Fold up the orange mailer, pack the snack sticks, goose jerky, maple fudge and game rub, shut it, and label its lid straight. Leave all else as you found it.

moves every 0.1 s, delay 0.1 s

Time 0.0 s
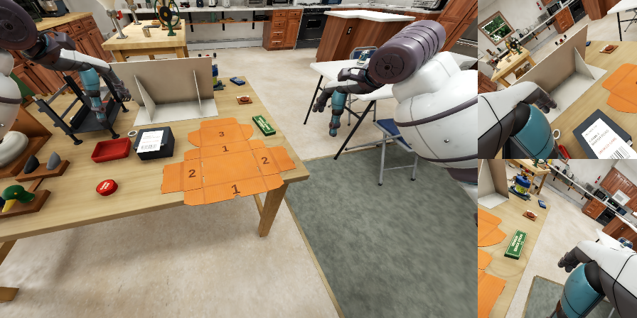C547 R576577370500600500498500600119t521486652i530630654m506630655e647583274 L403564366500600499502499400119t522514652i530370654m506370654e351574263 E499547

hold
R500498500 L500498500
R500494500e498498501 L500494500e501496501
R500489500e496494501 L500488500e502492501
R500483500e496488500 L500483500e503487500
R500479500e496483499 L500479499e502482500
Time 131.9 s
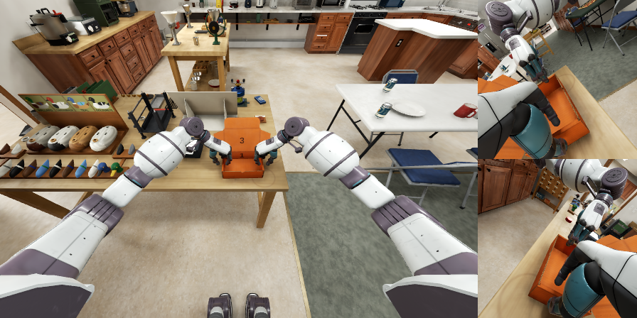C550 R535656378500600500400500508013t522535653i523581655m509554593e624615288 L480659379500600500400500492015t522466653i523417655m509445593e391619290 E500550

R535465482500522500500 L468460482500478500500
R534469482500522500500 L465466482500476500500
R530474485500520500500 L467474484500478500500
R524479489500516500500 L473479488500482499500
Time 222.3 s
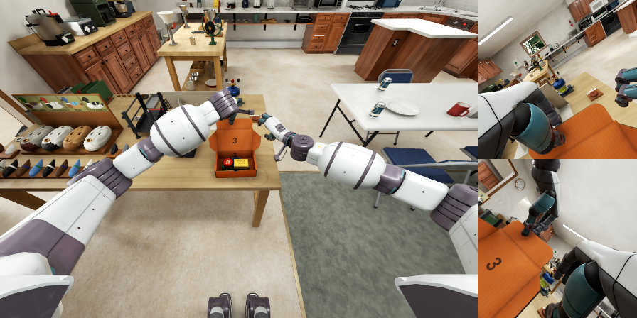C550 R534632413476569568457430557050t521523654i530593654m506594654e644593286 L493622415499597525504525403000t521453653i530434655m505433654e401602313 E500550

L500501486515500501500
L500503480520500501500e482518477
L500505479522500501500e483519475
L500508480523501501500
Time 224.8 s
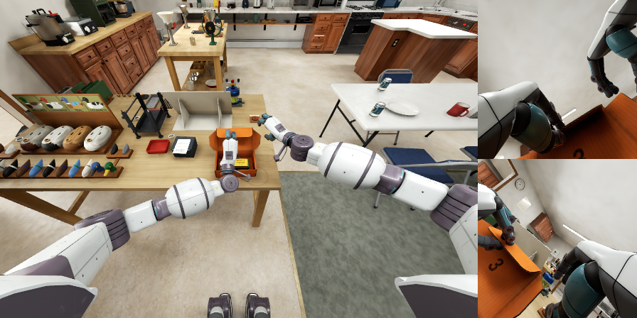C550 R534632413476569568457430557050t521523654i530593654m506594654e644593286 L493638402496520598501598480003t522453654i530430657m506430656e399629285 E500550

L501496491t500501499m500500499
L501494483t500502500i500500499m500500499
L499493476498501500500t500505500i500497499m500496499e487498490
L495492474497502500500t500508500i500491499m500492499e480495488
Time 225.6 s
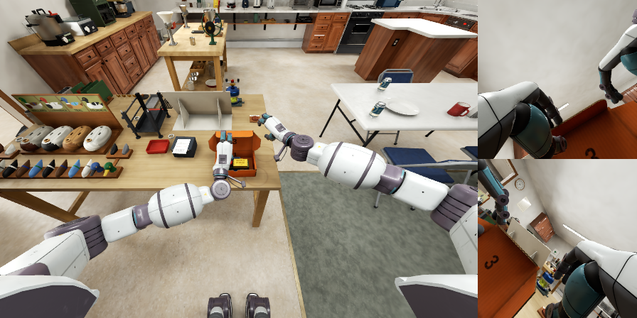C550 R534632413476569568457430557050t521523654i530593654m506594654e644593286 L484633388505536593499593464033t522467653i530414653m506413654e376620272 E500550

L437497487473518501500t500510500i500493501m500493500e430451451
L441495496475518503500t500506500i501499502m500499501e440444465
L456492520484515507500i501503502m500501501
L472494543492511512500m500502501
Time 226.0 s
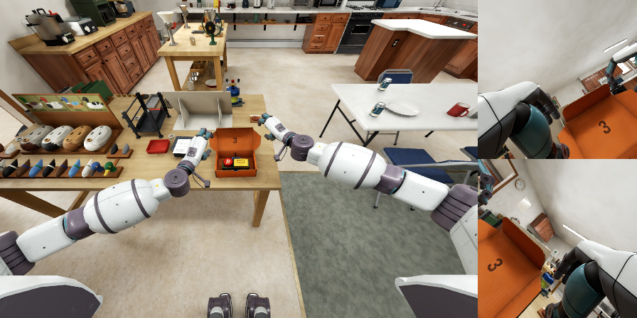C550 R534631413476569568457429557050t521523654i530593654m506594654e644593287 L462633384523565572484576437052t522477653i530405654m506405654e353600259 E500550

R501502502 L488494555499508514500
L497496553502505513500e510485538
L506501540502503509500
L511503528502501505500
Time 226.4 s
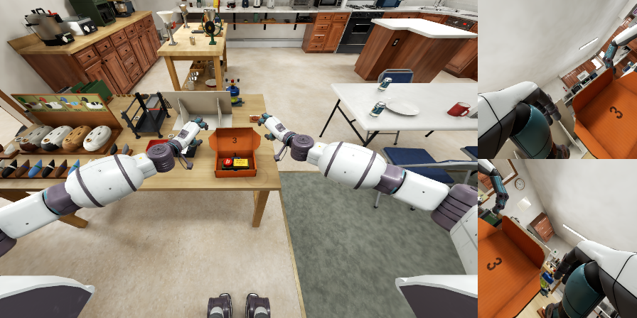C550 R534632412476569568457430557050t521523654i530593654m506594654e644593286 L457631403519570569465570438051t522477653i530407655m506406654e356593273 E500550

L510505514
hold
L501500501
hold
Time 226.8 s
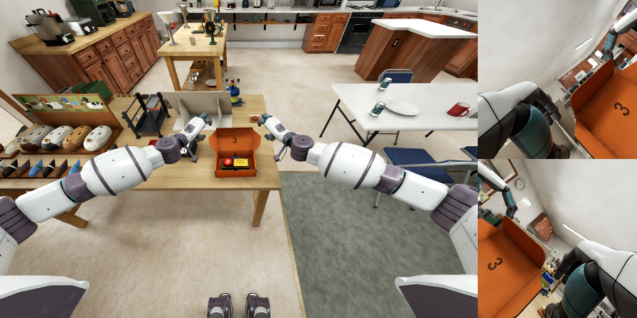C550 R534632413476569568457430557050t521523654i530593654m506594654e644593286 L460632409517570570462570439051t522477653i530407655m506406654e359595277 E500550

hold
hold
R493499496 L507500498
R486498492501501500500 L515500496501500500500
R481498488 L520499494
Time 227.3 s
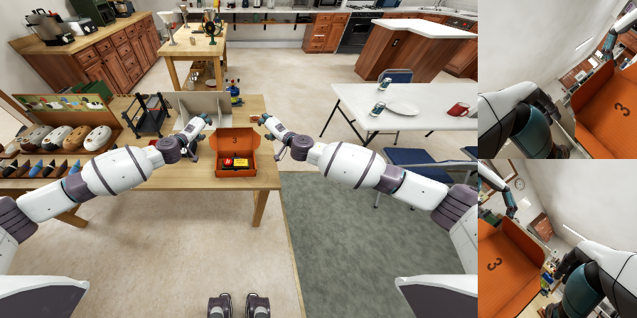C550 R532632412476569568457430557050t521523654i530593654m506594654e643593286 L462632408517569570463570439051t522477653i530407655m506406654e360596277 E500550

R481498487 L520499492501501500500
R481497488 L520498492e506503506
R480498490 L521499491e506503507
R481499493 L519499494e507503507
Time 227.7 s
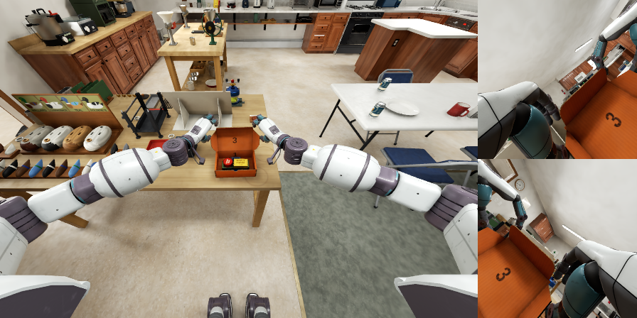C550 R525631407477569569458429557050t521523653i530593654m506594654e641595288 L470632406518569571462571441051t521478653i530407655m506406654e362598279 E500550

R484500495 L516499497t500499500
R490499498
L504500499t501498500
Rt502501499 Lt502498500
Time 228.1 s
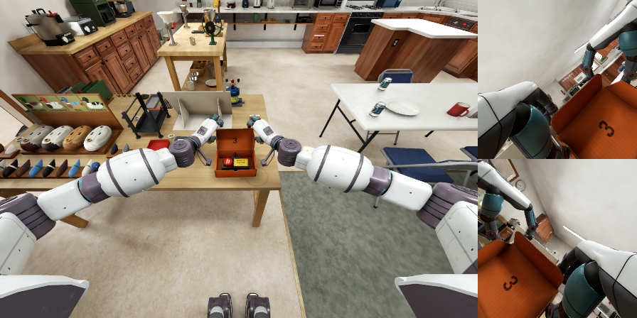C550 R520630405477569569458429556051t520522653i530594654m506594654e639596289 L475631404518569571462571441052t520479653i530407655m506406654e364599281 E500550

hold
Lt503498500
R499502497t502501500 L500503497501500499500
R497505493500501501500e500503498 L501507490502500498500t503497500
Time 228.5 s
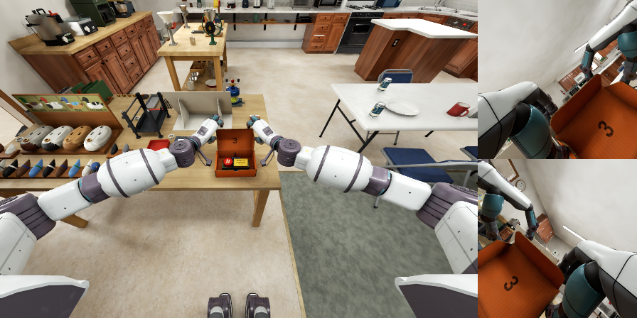C550 R520631405477569569458429556051t521522653i530594654m506594654e639596289 L475631404518568571462571441052t520478653i530407655m506406654e364600280 E500550

R497508487502500502500t501502500i500498500m500499500 L502510482505502497500
R498508483507498503500t501506500i500496500m500498500 L501508479510505496500
R500507480511496504500t501508499i500494499m500497499 L501507478514507496500t503499501e506539458
R501507481511495504500t501506500 L500507480514507496500
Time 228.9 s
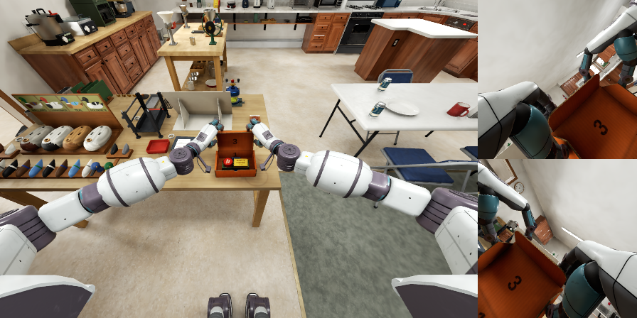C550 R519632400474564572459425552048t521525653i530594655m506592654e640604282 L475634398524561576463578449049t521476653i530407655m506406654e365610269 E500550

R501507484510494503500i500495500m500498500 L500508483512506497500t503500500e513536461
R501507487510495503500t501501500i500497500m500500501 L499509485510505498500e510526470
R501508487510495502500t501500500i500499500e494526472 L499509486510505499500e503511482
R502511485510494502500i500498500m500499500e498517477 L500511484510506499500t502500500
